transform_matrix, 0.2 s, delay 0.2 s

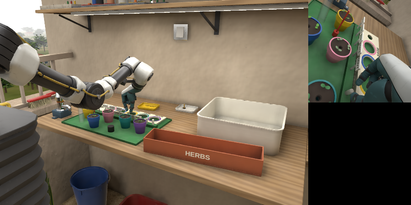R 619 -168 69, 0 0 -100, 36 93 0, 6, tips 15 32 124, 16 62 125, 6 43 74, -10 40 66, -21 39 59. Base. Camera -349 -776 479, 85 41 -31, 43 -90 -1
matrix: -0.931 0.365 -0.002 0.619 0.365 0.931 -0.003 -0.168 0.001 -0.003 -1.000 0.069; gripper: 0.006; thumb: 0.015 0.032 0.124; index: 0.016 0.062 0.125; middle: 0.006 0.043 0.074; ring: -0.010 0.040 0.066; little: -0.021 0.039 0.059
base: 0.000 0.000 0.000

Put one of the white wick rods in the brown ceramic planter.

matrix: -0.931 0.364 -0.002 0.619 0.364 0.931 -0.004 -0.168 0.000 -0.004 -1.000 0.066; gripper: 0.008; thumb: 0.015 0.030 0.124; index: 0.015 0.063 0.125; little: -0.021 0.039 0.060
